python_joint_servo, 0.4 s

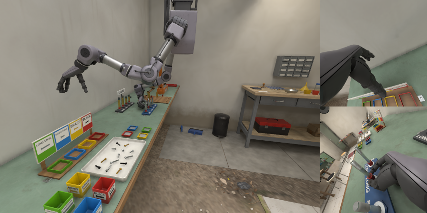R joints 3 2 67 60 -99 -35, 253 -99 30, -79 43 -43, 54 82 -17, 6, tips 14 32 124, 22 60 125, 5 45 63, -12 43 56, -28 41 51. L joints 25 25 91 25 -79 1, 593 425 282, 0 0 -100, -100 0 0, 96, tips 15 12 123, 26 -105 124, 5 -106 125, -16 -106 122, -40 -102 103. Torso joints 647. Base. Camera 110 1223 464, 2 -95 -31, -100 -3 2
right.servo_j([0.061, 0.039, 1.177, 1.051, -1.728, -0.605])
right.gripper.move(0.006)
right.move_thumb(0.014, 0.032, 0.124)
right.move_index(0.022, 0.060, 0.125)
right.move_middle(0.005, 0.045, 0.063)
right.move_ring(-0.012, 0.043, 0.056)
right.move_little(-0.028, 0.041, 0.051)
left.servo_j([0.429, 0.433, 1.594, 0.431, -1.375, 0.010])
left.gripper.move(0.096)
left.move_thumb(0.015, 0.012, 0.123)
left.move_index(0.026, -0.105, 0.124)
left.move_middle(0.005, -0.106, 0.125)
left.move_ring(-0.016, -0.106, 0.122)
left.move_little(-0.040, -0.102, 0.103)
torso.move(0.647)
base.move(0.000, 0.000, 0.000)

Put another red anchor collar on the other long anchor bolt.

right.gripper.move(0.008)
right.move_thumb(0.014, 0.031, 0.124)
right.move_index(0.022, 0.062, 0.125)
